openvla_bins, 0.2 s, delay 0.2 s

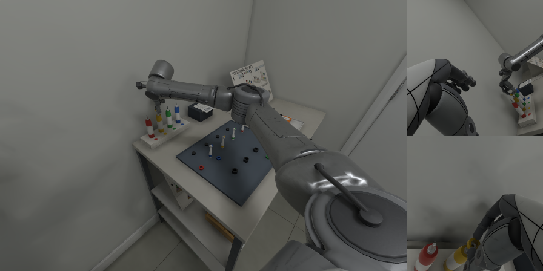R -226 -124 803, -9 81 58, -35 -57 75, 6, tips 17 35 122, 18 67 124, 7 47 74, -11 44 65. L -460 9 285, 21 22 95, -29 95 -16, 104, tips 9 10 133, 25 -112 135, 6 -113 135, -11 -113 131. Base. Head -32 37. Camera 550, 0 -80 -61

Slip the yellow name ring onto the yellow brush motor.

128 131 130 128 128 128 6 128 128 128 128 128 128 128 128 128 128 128 128 128 128 128 128 128 128 255 128 128 128 128 128 128 128 128 128 128 128 128 128 128 128 128 128
